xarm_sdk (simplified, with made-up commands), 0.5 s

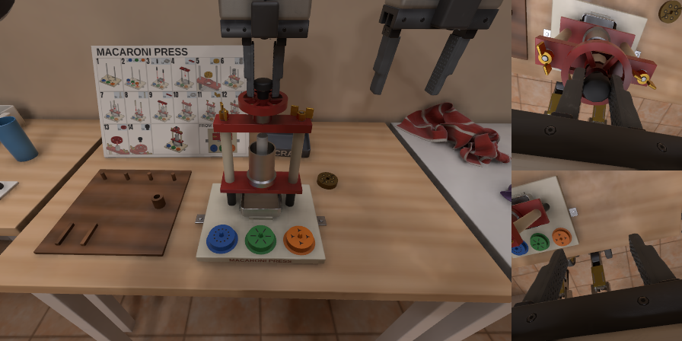R 469 -216 1076, 0 0 -100, -2 -100 0, 70. L 495 -11 1062, 0 0 -100, -2 -100 0, 28. Base. Head 0 40. Camera 125 0 1204, 76 0 -64, 0 -100 0
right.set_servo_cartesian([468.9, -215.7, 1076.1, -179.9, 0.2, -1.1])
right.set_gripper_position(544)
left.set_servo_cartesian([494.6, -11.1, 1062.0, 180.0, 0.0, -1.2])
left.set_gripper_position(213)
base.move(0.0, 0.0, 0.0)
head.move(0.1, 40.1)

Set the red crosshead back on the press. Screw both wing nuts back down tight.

right.set_servo_cartesian([468.5, -215.6, 1076.3, -179.9, 0.1, -1.1])
left.set_servo_cartesian([494.7, -11.1, 1058.1, 179.9, 0.0, -1.2])
left.set_gripper_position(141)
head.move(0.2, 40.0)
